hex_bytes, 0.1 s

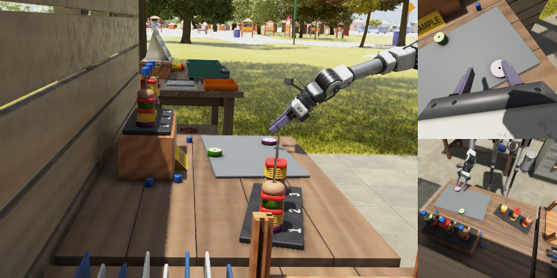R 225 328 1390, -69 71 13, 18 0 98, 61. Base. Camera 403, 1 26 97, 100 -3 0

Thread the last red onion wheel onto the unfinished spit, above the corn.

7D785385F80080080071B800800800
